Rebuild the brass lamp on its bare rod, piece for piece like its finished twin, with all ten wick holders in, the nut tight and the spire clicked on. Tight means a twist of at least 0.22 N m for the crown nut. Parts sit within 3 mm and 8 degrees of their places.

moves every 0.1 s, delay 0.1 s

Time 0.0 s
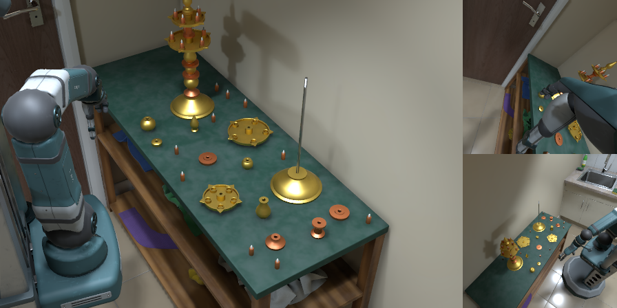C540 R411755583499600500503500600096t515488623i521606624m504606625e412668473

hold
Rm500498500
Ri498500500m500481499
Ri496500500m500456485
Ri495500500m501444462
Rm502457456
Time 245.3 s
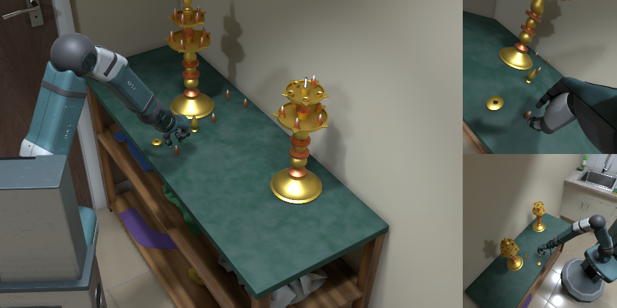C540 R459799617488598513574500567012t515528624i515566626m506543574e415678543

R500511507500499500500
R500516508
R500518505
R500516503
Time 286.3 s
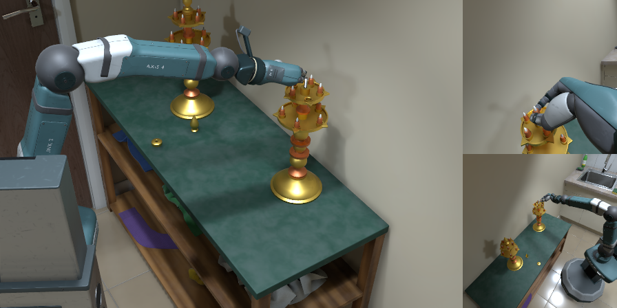C540 R542712579537553576590500456000t515536624i516557625m507544564e415671517

R517519485
R509517492500502499500
R504512496
R502506498
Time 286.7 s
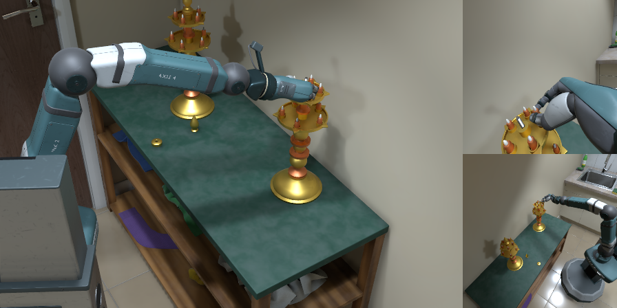C540 R550720572542553574587500451000t516536624i517557625m507545563e421673518

hold
hold
R500500499
hold
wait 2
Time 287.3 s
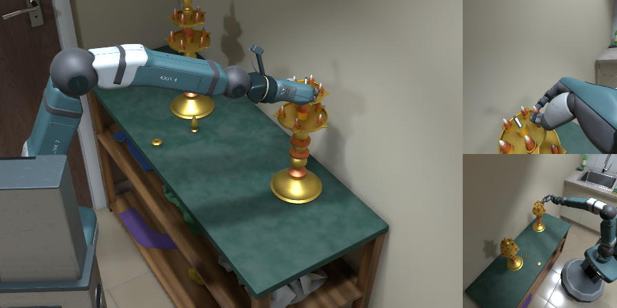C540 R550721572542553574587500451000t516536624i517557625m507545563e422673518

R500502501
R499505501
R499506501
R500504500
R500504500
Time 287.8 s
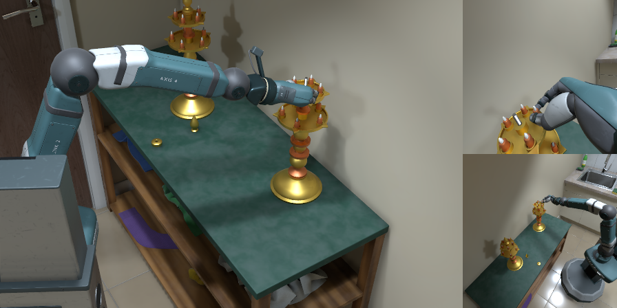C540 R550723572542553574587500451000t516536624i517557625m507545563e422673518

R500504500
hold
hold
hold
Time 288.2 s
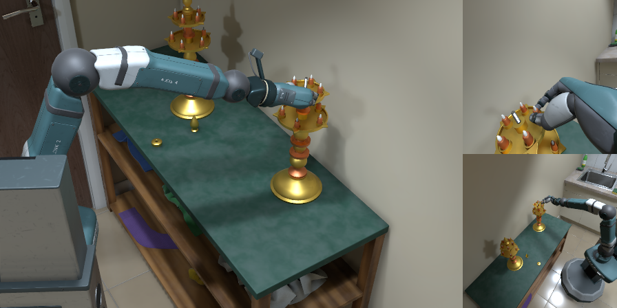C540 R550724572542553574587500451000t516536624i517557625m507545563e422673518

R500501500
R500503500
R497503500
R494501500
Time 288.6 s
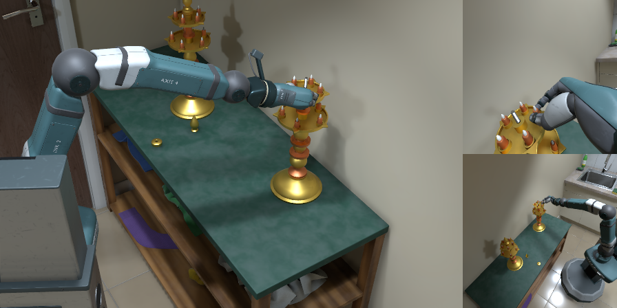C540 R550725572542553574587500451000t516536624i517557625m507545563e423673518

R491500500500499500500
R490500500
R492499501
R494499502
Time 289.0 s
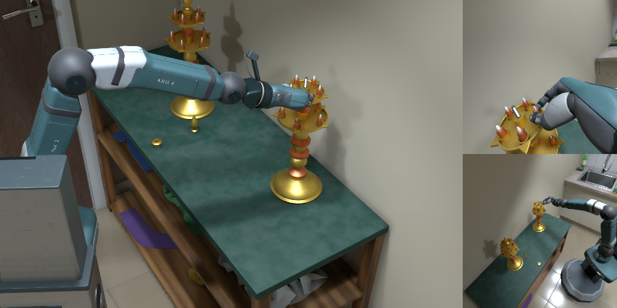C540 R547725572541553574588500452000t516536624i517557625m507545563e420672518

hold
R498500500
R499500500
hold
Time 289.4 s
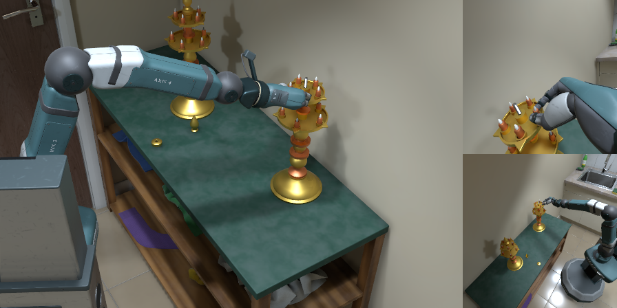C540 R545725573541553575588500452000t516536624i517557625m507545563e419672517

Rt502511497i501489496
Rt501504499i500496499
Rt500499500i500501500
Rt500497500i500503500
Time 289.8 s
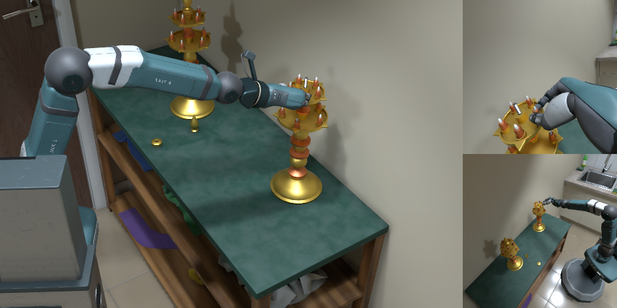C540 R545725573541553575588500452001t516535624i517558625m507545563e419672517

Rt500495500i500505500
Rt499489500i499511500m500499505
Rt500491500i499509500m500499504
Rt500494500i499506500m500498508
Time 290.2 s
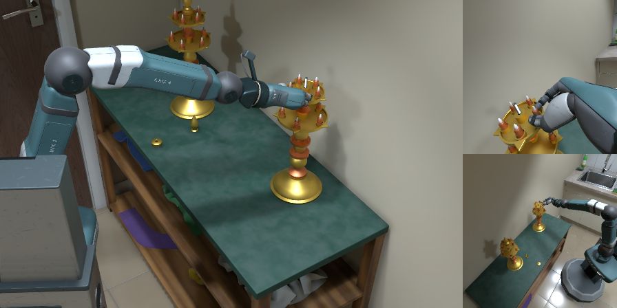C540 R545725573541553575588500452007t516532624i517562625m507545563e419672517

Rm500499507
Rm500500506
R499498500m500500502
R494490497499500501500m500501502
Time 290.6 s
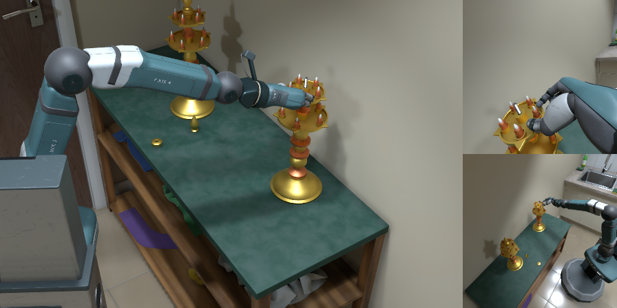C540 R545725573541553575588500452017t516524624i516569625m507543572e419672517

R487483495498499501500
R476485496496497500500
R466494499493495501500
R457505504491492501500
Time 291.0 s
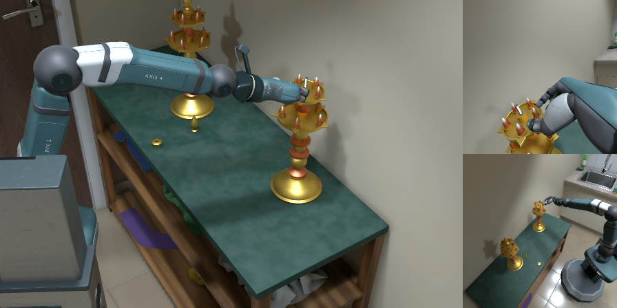C540 R541721571540554574588499453018t516524624i516569625m507544574e413670515

R452514509490490501500
R451522514489489502500
R453526518489488502500
R456528521489487501500
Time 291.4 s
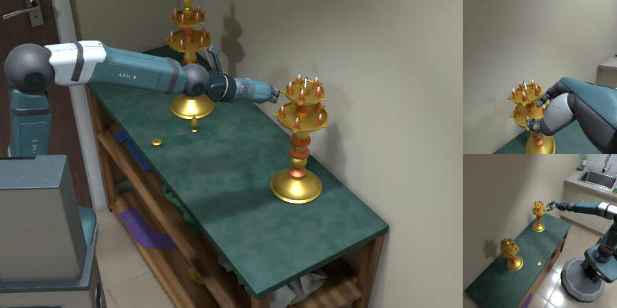C540 R520726574529566569594495466018t516524624i516569625m507544574e401667512

R457530524489486501500
R458532526490485501500
R460533527490485501500
R461533529490485501500
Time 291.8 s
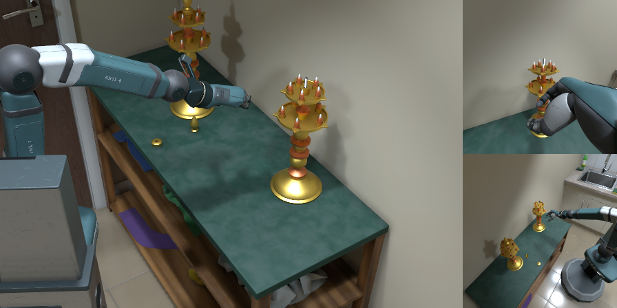C540 R502739582516576563599492486018t516524624i516569625m507544574e396667510

R461534530490484501500
R461534530491484500500
R462534530491484500500
R462535530491483499500
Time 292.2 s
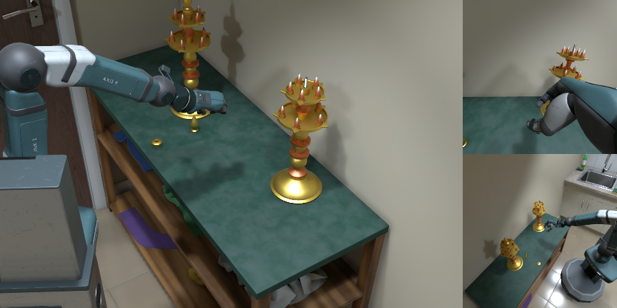C540 R486753593502584553599491509018t516524624i516569625m507544574e397667513

R462535531491483499500
R462535531492483499500
R462535531492483499500
R461536531492482499500
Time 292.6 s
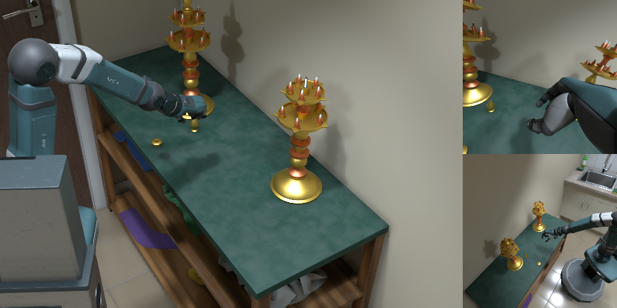C540 R471768604492591541594493534018t516524624i516569625m507544574e402668520

R461536531492482498500
R462536531492482498500
R463536531493482498500
R464536530493483498500
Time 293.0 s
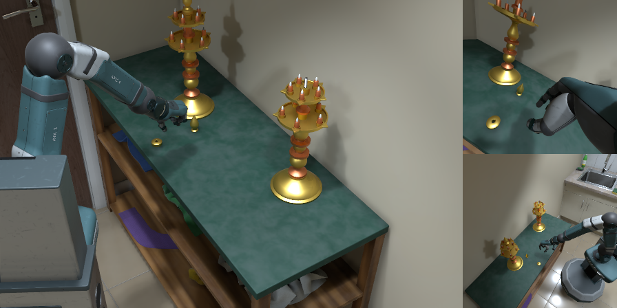C540 R455783615486595527582496557018t516524624i516569625m507544574e407672531

R467535528494485498500
R475531522496489499500
R484524516498493499500
R492513508
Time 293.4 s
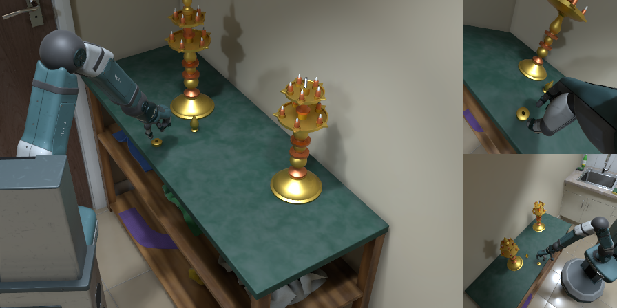C540 R443797626484598515568500573018t516524624i516569625m507544574e410678545

R497504503500499500500
hold
hold
R501506504t499494500i499506500
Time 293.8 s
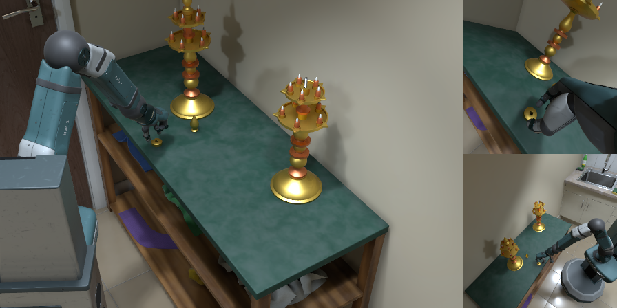C540 R441801628484598513566500576018t516524624i516569625m507544574e410680548

R503511507t499489500i499511500
R503517508t500490500
R503519506i500506500
R502516503
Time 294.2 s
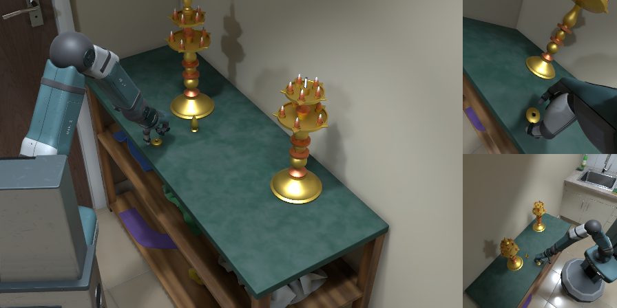C540 R442805630484598513566500576030t515516624i515578626m507544574e412683552

R501511501
R500505500
hold
hold
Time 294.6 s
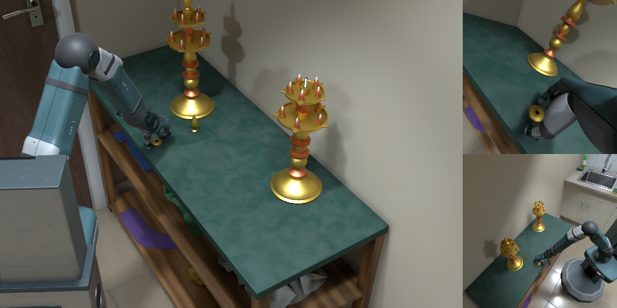C540 R442810631484598514566500576034t515513624i515580626m507544574e414686556

Rt500513500i500488500
hold
Rt500512500i500487500
R500501500t500510500i501491500
Rt500500499i501496499
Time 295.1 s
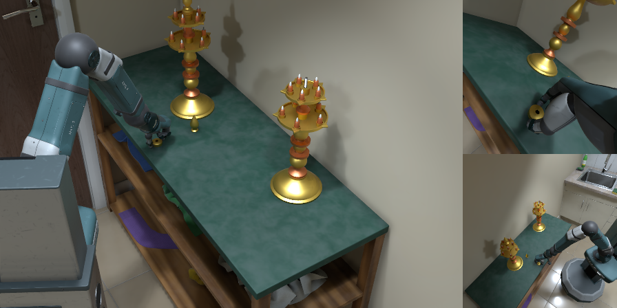C540 R442810631484598514566500576018t515524624i515570626m507544574e414686556

Rt500507498i501489497m500500498
Rt501514496i502483495m500500497
Rt501517496i502482495
Rt501519495i502482495m500500497
Rm500500497
R500497500m500500497
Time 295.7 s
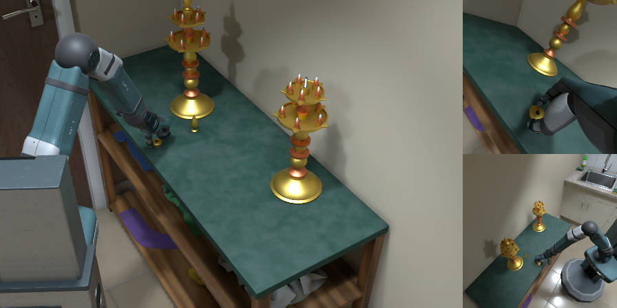C540 R442810631484598513566500575016t515524624i515566625m507544571e414686556

R500491500m500500497
R504481499500501500500
R509471496500502500500m500500497
R517464493500504500500
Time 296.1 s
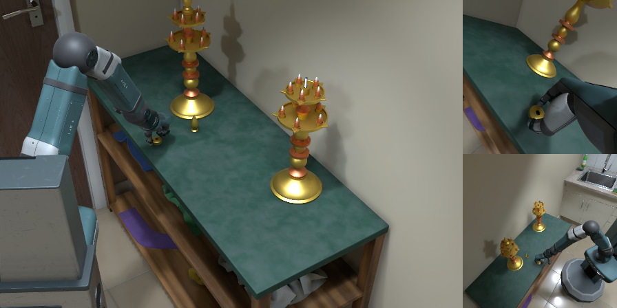C540 R443806631484598514566500575016t515525624i515567625m507544567e413684553

R526461489500506500500m500500497
R532460486500507500500
R535461485500508500500
R537462484500508500500m500501498
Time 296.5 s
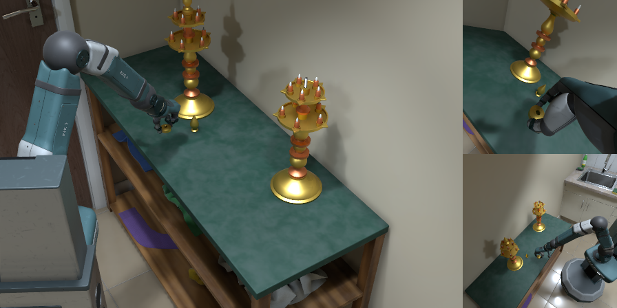C540 R452791626485598515572500570016t515525624i515567625m507544564e411677543

R538463483500508500500
R539462483500508500500
R539463483500508500500
R539463482499508500500
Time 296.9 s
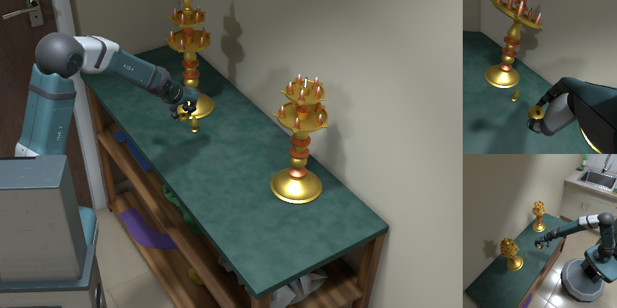C540 R468775620487598517580500560016t515525624i515567625m507545562e410673533

R539463482500508500500
R539463482500508500500
R539464482500508500500
R540465482500507500500
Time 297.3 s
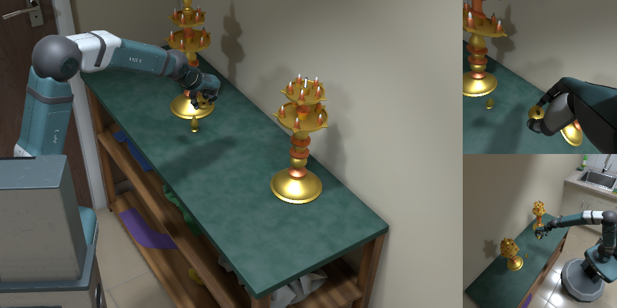C540 R483759613489598518586500550016t515525624i515567625m507545562e410671528

R540464482500507499500
R539464482500507500500
R539465482500507500500
R539465481500507500500
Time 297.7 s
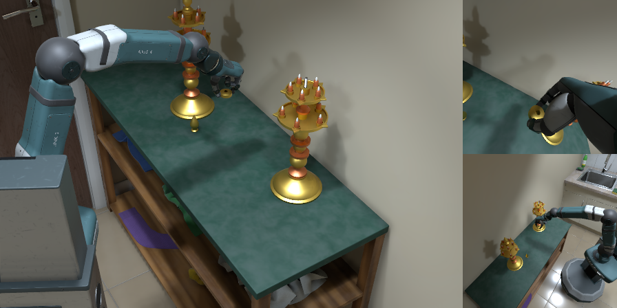C540 R500744606491598519591500541016t515525624i515567625m507545562e413672526

R540465481500507499500
R540466480500507500500
R540467480500507500500
R541468480500507500500
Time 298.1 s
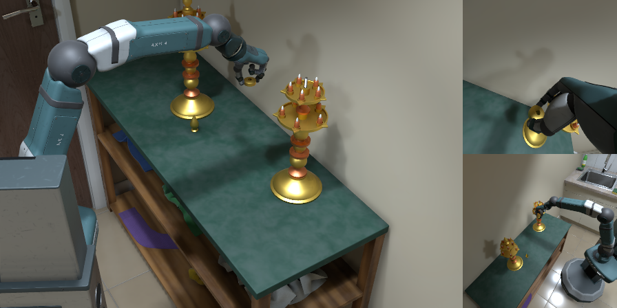C540 R516729598493598520595500531016t515525624i515567625m507545562e420674527

R541469480500506499500
R542471480500506499500
R541473480500506499500
R538478481500506500500
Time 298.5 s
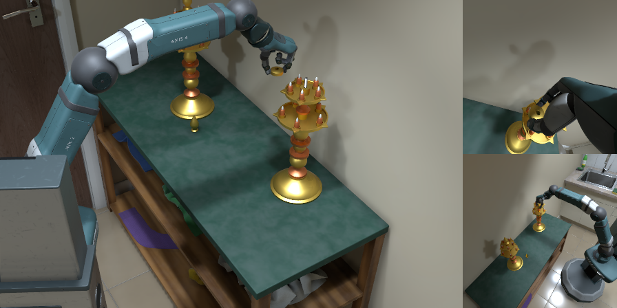C540 R533716590495598520598500522016t515525624i515567625m507545562e431680529

R533485484500505500500
R525494488500504499500
R516502492
R508505495
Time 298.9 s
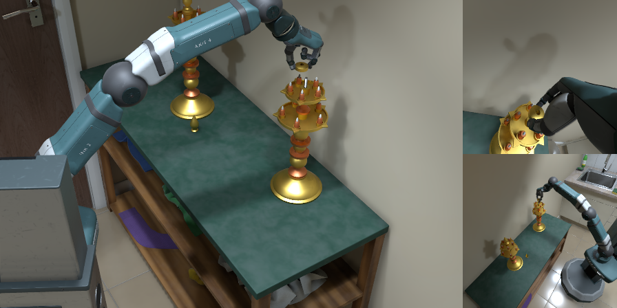C540 R547710584496598520599501515016t515525624i515567625m507545562e444690531

R504504498
R502502499
hold
hold
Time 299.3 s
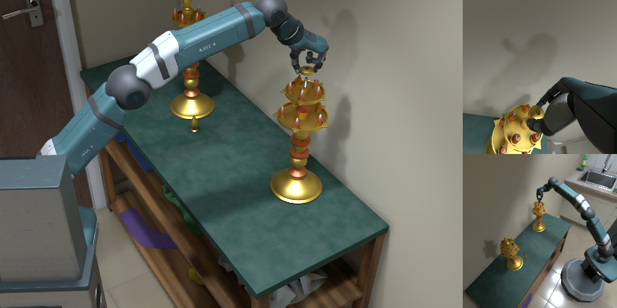C540 R549711583497598520599500514016t515525624i515567625m507545562e446691531

hold
R500501500
R500503500
R500504501
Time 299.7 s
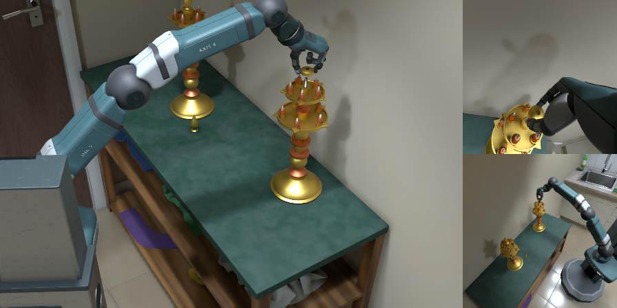C540 R549712583497598520599500514016t515525624i515567625m507545562e446691531

R499504501
R499504501
R500504500
R500504500
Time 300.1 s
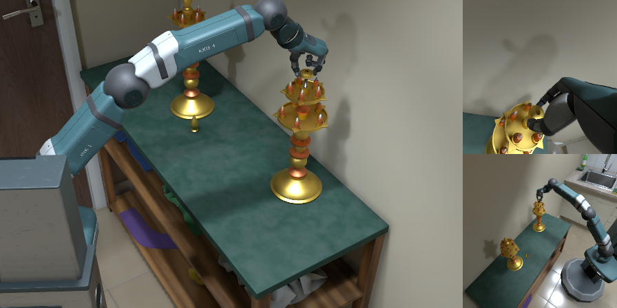C540 R549714583497598520599500514016t515525624i515567625m507545562e445690531

R500505500
R500504500
R500505500
R500505500
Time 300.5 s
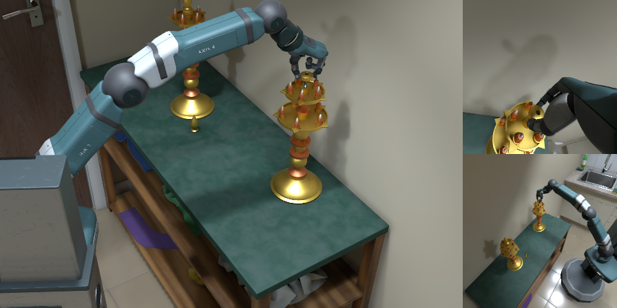C540 R549716583497598520599500514016t515525624i515567625m507545562e444690531

R499505500
R499504500
R500505500
R500504500
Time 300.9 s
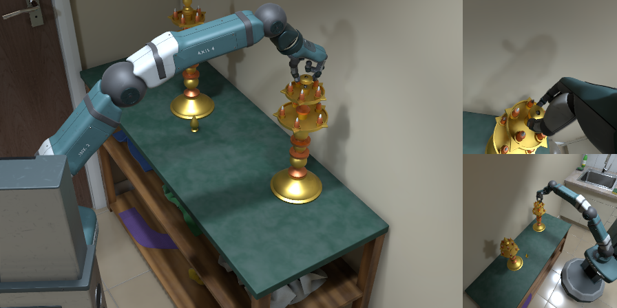C540 R549718583497598520599500514016t515525624i515567625m507545562e443689530

R500505499
R500504499
R500504500
R500504500
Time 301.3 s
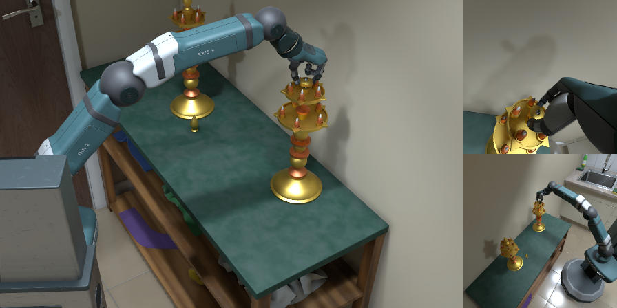C540 R549720583497598520599500514016t515525624i515567625m507545562e443688530

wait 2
Rt501514497i503486496
Rt500505499i501495499
Rt500499500i500501500
Rt500497500i499503500
Rt500496500i500504500
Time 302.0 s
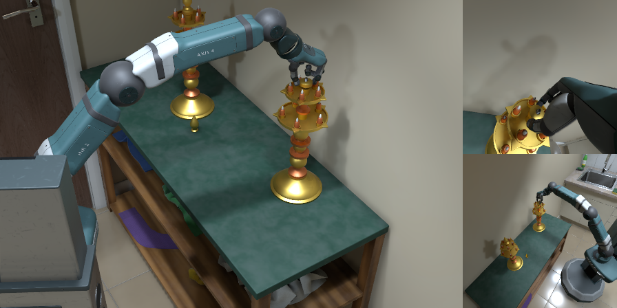C540 R549721583497598520599500514018t516523624i515569626m507545562e443688530

hold
hold
Rt500501500i500502500m500499505
R500499500t500501500i500501500m500498507
R500494500498498500500m499499508
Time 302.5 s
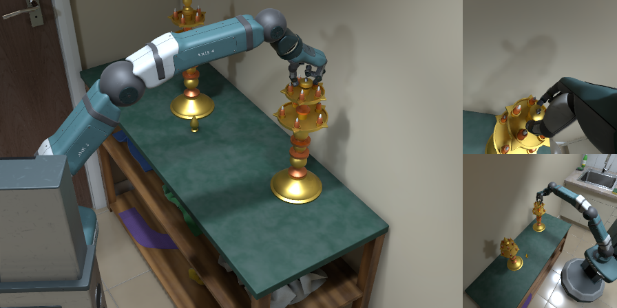C540 R549721583497598520599500514023t515520624i515572626m507545563e443688530

R499488501496495499500m499500507
R499488501494491498500
R499491501492489498500
R500495502491487497500m500500502
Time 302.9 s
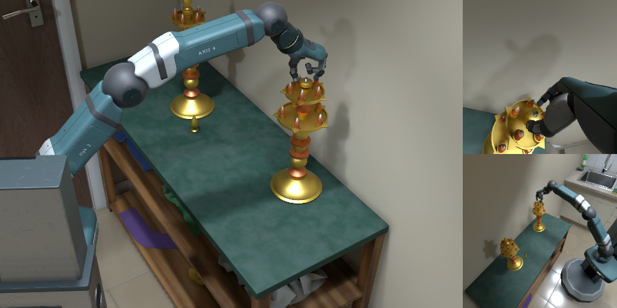C540 R549717583497599515598499521022t516521624i515573626m506544572e444690531

R500497502491487497500
R499498501493489498500
R499499501495493499500
R499500501497496500500
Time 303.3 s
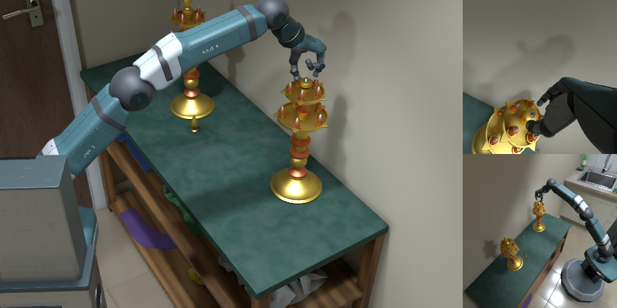C540 R549716583500600502593499538022t516521624i515573626m506544574e448694533

hold
hold
hold
R496500494t500488501i500512500
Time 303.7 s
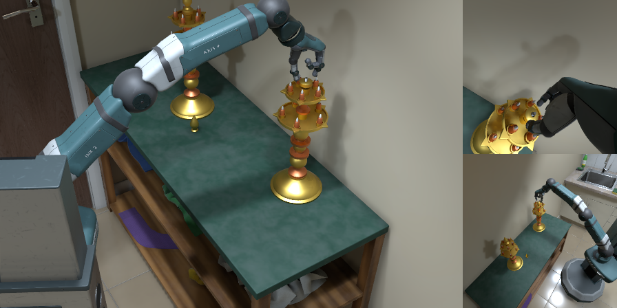C540 R549716583500600500591500541022t516521624i515573626m506544574e448695533

R492500489500501500500t500482501i500517500
R491503488t500484500
R493509492500501500500
R497513496
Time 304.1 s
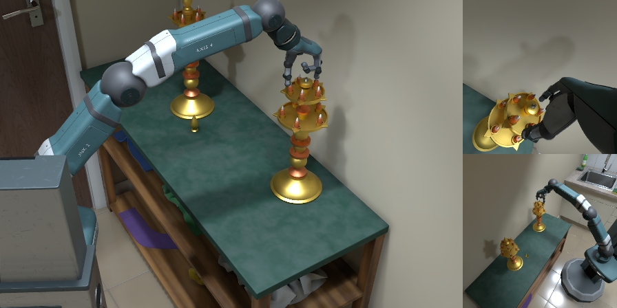C540 R546717579500600500592500540046t515505625i515589626m506544574e444689530

R498511498
R497507499
R495502500
R494500498
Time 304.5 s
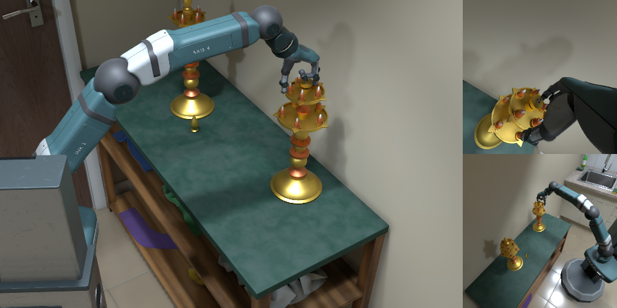C540 R545721578500600500592500540048t516503624i515591626m506544574e440686529

R494500495
R494499494500501500500
R495499494i501495500
R495500495i501492500
